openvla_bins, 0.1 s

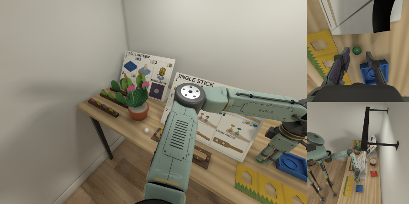R 477 225 517, 2 78 63, 72 -45 53, 46. Base. Camera 545, 0 -78 -62

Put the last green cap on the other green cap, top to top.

128 128 128 128 128 128 97 128 128 128
